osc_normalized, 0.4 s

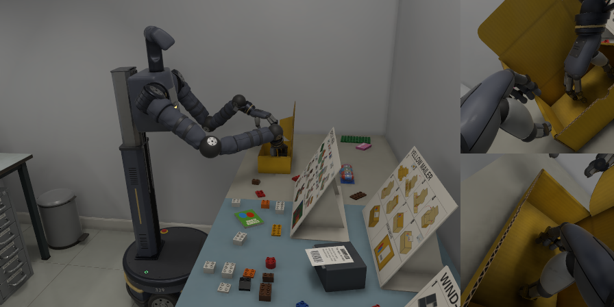R 604 -64 16, 1 1 -100, 18 98 1, 82, tips 15 -1 124, 21 93 126, 4 98 125, -13 96 122, -27 97 106. L 570 67 135, 33 -13 -94, -87 36 -35, 49, tips 15 -15 124, 21 -79 126, 4 -80 125, -13 -79 121, -27 -82 109. Base. Camera 550 -1775 726, -9 93 -36, 100 8 -5

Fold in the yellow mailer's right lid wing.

[0.000, -0.003, 0.031, 0.000, 0.000, 0.000, -0.63, 0.000, -0.038, -0.004, 0.000, 0.021, -0.005, 0.000, 0.000, 0.000, 0.000, 0.000, 0.000, 0.000, 0.000, 0.000, 0.000, 0.000, 0.000, 0.000, 0.000, 0.000, -0.04, 0.000, 0.000, 0.000, 0.000, 0.000, 0.000, 0.000, 0.000, 0.000, 0.000, 0.000, 0.000, 0.000, 0.000, 0.000, 0.000, 0.000, 0.000]
